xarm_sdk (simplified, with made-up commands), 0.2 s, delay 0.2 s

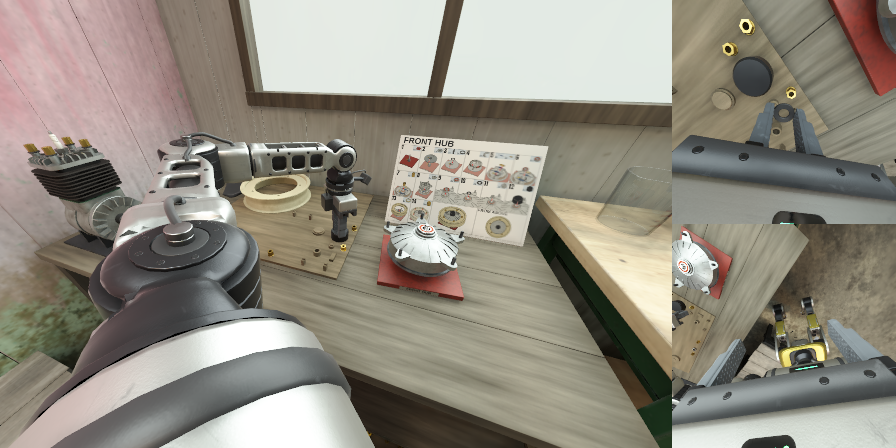R 340 25 488, 0 0 -100, 0 -100 0, 110. L 351 513 79, 0 0 -100, -15 -99 0, 27. Base. Head 60 35. Camera 85 76 450, 42 71 -57, 86 -51 0
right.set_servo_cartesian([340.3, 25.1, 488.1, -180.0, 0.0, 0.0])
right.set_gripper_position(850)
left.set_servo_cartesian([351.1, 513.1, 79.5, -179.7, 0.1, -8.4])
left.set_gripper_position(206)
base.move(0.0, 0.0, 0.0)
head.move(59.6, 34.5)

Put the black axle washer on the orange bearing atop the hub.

right.set_servo_cartesian([340.5, 25.0, 488.0, -180.0, 0.0, 0.0])
left.set_servo_cartesian([413.3, 449.6, 130.7, -179.7, 0.1, -8.4])
left.set_gripper_position(1)
head.move(59.5, 34.5)
